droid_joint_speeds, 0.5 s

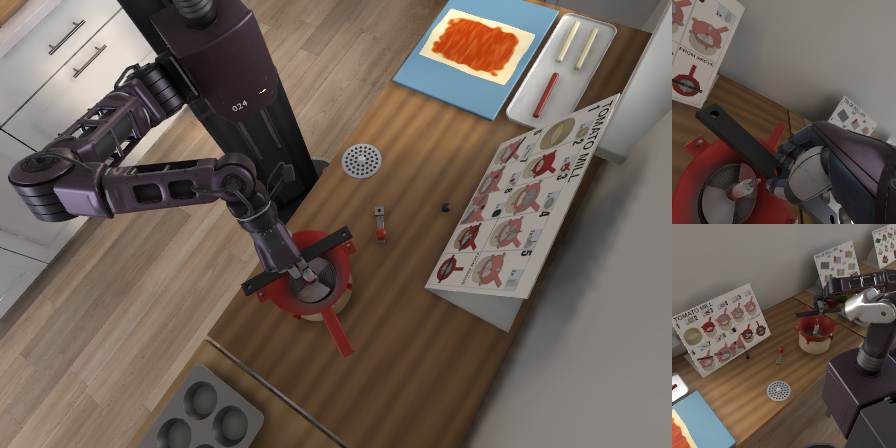R joints 124 40 -117 115 74 -70 84, 516 -120 215, 1 -1 -100, 99 -11 1, 19, tips 14 22 104, 21 54 106, 5 54 105, -8 35 47, -18 35 43. Torso joints 659. Base. Camera 782 -94 883, -39 10 -92, 56 82 -14

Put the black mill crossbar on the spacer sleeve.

[-0.06, 0.00, -0.01, 0.03, -0.08, 0.02, 0.06, 0.94, 0.000, 0.000, 0.000, 0.000, 0.000, 0.000, 0.000, 0.000, 0.000, 0.000, 0.000, 0.000, 0.000, 0.000, 0.000, 0.000, 0.000, 0.000, 0.000]
